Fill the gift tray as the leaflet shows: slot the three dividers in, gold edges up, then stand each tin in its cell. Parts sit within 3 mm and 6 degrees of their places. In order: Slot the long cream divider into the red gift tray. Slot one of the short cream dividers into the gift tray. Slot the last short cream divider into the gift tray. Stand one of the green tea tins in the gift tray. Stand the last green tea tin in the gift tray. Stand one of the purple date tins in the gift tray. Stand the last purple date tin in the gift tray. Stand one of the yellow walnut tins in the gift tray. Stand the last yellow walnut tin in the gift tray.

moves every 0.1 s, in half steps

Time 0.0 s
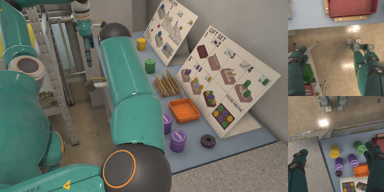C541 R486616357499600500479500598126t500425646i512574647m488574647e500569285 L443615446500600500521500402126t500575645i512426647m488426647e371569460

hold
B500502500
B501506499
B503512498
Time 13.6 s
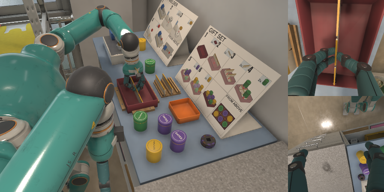C541 R481616315499600499484501599126t500425646i512574647m488574647e453579250 L490658444507600503406508468000t500508645i512493646m488493646e449598507

Lt500502500i500497500m500497500
L500502500t500503500i500496500m500496500
Lt500508500i500491500m500491500
Lt500514500i500486500m500486500
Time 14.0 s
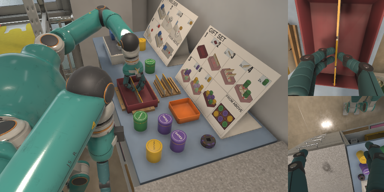C541 R481616315499600499484501599126t500425646i512574647m488574647e453579250 L490658444507600503406508468004t500511645i512490646m488490646e449599506

hold
L500496500
L500488500
L502474500
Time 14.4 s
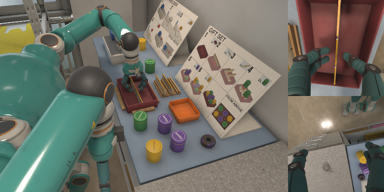C541 R481616315499600499484501599126t500425646i512574647m488574647e453579250 L490657444507600503406508468030t500524645i512477646m488477646e449598506

L504460501
L514456501500500498500
L531462502
L554474504502502498500
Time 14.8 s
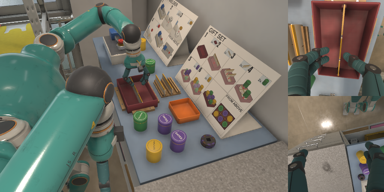C541 R481616315499600499484501599126t500425646i512574647m488574647e453579250 L493649444508600503406508467031t500525645i512477646m488477646e450595505

L574488504
L584498505501502496500
L584502505501502496500e534502475
L574504506501502496500e530502476
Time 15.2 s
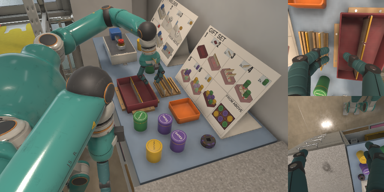C541 R481616315499600499484501599126t500425646i512574647m488574647e453579250 L511647446510599503405510469031t500525645i512477646m488477646e458596500

L558504505
R500500500 L541508502
L525508501
L513506502
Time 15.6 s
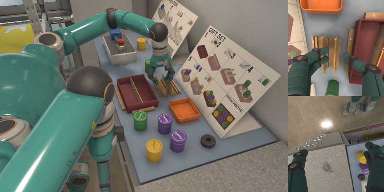C541 R481616315499600499484501599126t500425646i512574647m488574647e453579250 L520649446511599504405511470031t500525645i512477646m488477646e462598497

L504504499500502498500
hold
hold
hold
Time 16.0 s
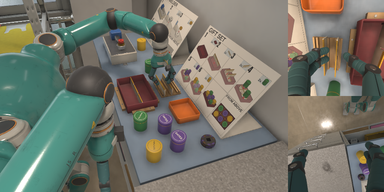C541 R481616315499600499484501599126t500425646i512574647m488574647e453579250 L521649446512599504405512470031t500525645i512477646m488477646e462598497

L500506500t500497500i500504500m500504500
L500514498
L500520498t500497500i500504500m500504500
L500524498t500497500i500504500m500504500
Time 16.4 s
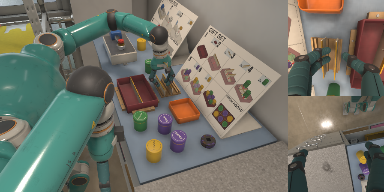C541 R481616315499600499484501599126t500425646i512574647m488574647e453579250 L521652446512599504405512470024t500522645i512481646m488481646e463599497

L500524500t500497500i500504500m500504500
L500520500t500497500i500504500m500504500
L500514500t500497500i500504500m500504500
L500510500500498500500t500497500i500504500m500504500
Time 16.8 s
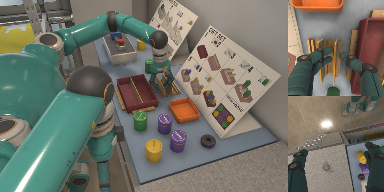C541 R481616315499600499484501599126t500425646i512574647m488574647e453579250 L521656446512599504405512470016t500518645i512485646m488485646e463601497

L500506500t500497500i500504500m500504500
Lt500497501i500504500m500504500
Lt500497501i500504500m500504500
Lt500496500i500504500m500504500
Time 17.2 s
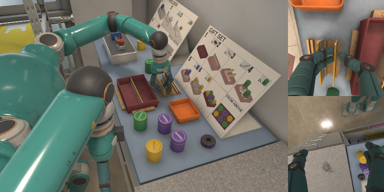C541 R481616315499600499484501599126t500425646i512574647m488574647e453579250 L521657446512599504405512470008t500515646i512489646m488489646e463602497

Lt500495500i500504500m500504500
Lt500495500i500505500m500504500
Lt500496500i500505500m500505500
L500498500t500495500
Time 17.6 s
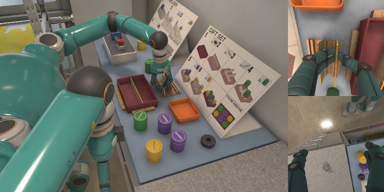C541 R481616315499600499484501599126t500425646i512574647m488574647e453579250 L521657446512599504406512470001t500511646i512493647m488493647e463602497

L500490500t500494497i500504498m500504498
L500478500t500486493i500510495m500510495
L500460500t500479488i500516491m500516491
L498452500500498500500
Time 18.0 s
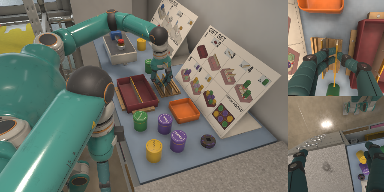C541 R481616315499600499484501599126t500425646i512574647m488574647e453579250 L521650446512599504406512469000t500508645i512494646m488494646e463600497

L498454498500490500500t500479489i500517492m500517492
L496466499500480500500t500480489
L493480495502474500500
L489492494502468500500
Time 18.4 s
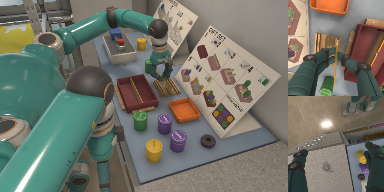C541 R481616315499600499484501599126t500425646i512574647m488574647e453579250 L519644445511599506412513455000t500508645i512494646m488494646e463596496

L484498493500464502500
L484500491500464502500
L484500491502466500500
L484500493500466500500
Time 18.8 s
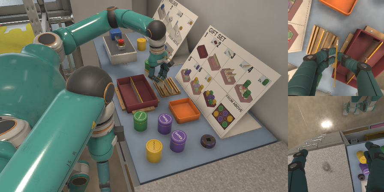C541 R481616315499600499484501599126t500425646i512574647m488574647e453579250 L516644444509599509427513433000t500508645i512494646m488494646e464596495

L484500493500464500500
L484502493500464502500
L484502493500466502500e503490495
L486500492500466500500
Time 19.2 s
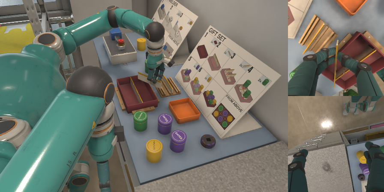C541 R481616315499600499484501599126t500425646i512574647m488574647e453579250 L512644442505599511447512416000t500508645i512494646m488494646e465595494

L486498492500464500500
L484500493500464502500
L484502493500466500500
L484500493500466500500
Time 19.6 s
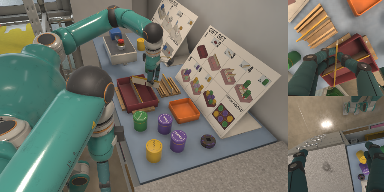C541 R481616315499600499484501599126t500425646i512574647m488574647e453579250 L509644441502599512471512405000t500508645i512494646m488494646e465594493

L484500493500466502500
L484500493500464502500
L486502492500464500500
L486502492500466500500
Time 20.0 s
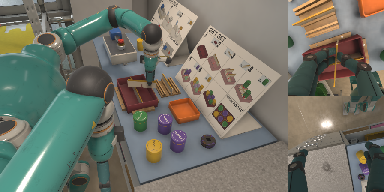C541 R481616315499600499484501599126t500425646i512574647m488574647e453579250 L506644439498599512497512401000t500508645i512494646m488494646e466594493

L484502493500466500500
L484502493500464502500
L482502493500464502500
L482502491500466500500
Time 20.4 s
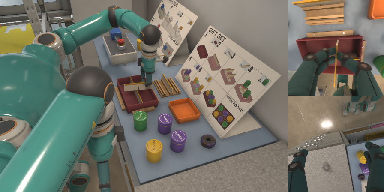C541 R481616315499600499484501599126t500425646i512574647m488574647e453579250 L502645437494599512523513404000t500508645i512494646m488494646e466594492

L484504493500476500500
L489506494500486500500
hold
hold
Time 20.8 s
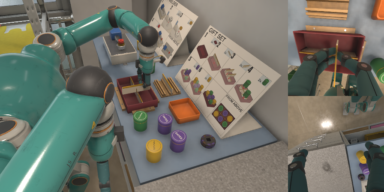C541 R481616315499600499484501599126t500425646i512574647m488574647e453579250 L500646436493599511532513406000t500508645i512494646m488494646e466594493

L505508505493500503500
L510516508489498506500
L509518506492498510500
L506514501496500509500
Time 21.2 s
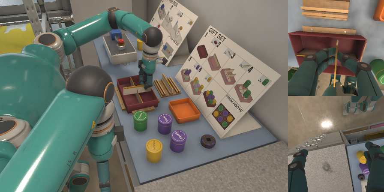C541 R481616315499600499484501599126t500425646i512574647m488574647e453579250 L501648437489599505533509406000t500508645i512494646m488494646e465596494

L506510501
L507506503
L502504502501500494500
L498504498504500487500
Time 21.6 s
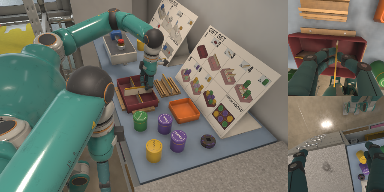C541 R481616315499600499484501599126t500425646i512574647m488574647e453579250 L502650437490599505533508406000t500508645i512494646m488494646e465597494

L495504497504500487500
L495504497504500489500e493488505
L496502499
hold
